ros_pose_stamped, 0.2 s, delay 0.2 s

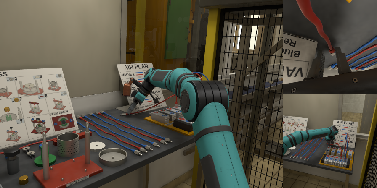R 893 -517 31, 43 32 -84, -60 80 0, 25. Base. Camera 99 385 402, 61 -76 -22, -78 -63 4
pose: {position: {x: 0.8930, y: -0.5166, z: 0.0311}, orientation: {x: -0.303, y: 0.910, z: 0.089, w: 0.268}}
gripper: {position: 0.0247}
base: {forward: 0.0000, left: 0.0000, turn_left: 0.000}

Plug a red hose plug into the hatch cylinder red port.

pose: {position: {x: 0.8933, y: -0.5151, z: 0.0222}, orientation: {x: -0.279, y: 0.917, z: 0.084, w: 0.273}}
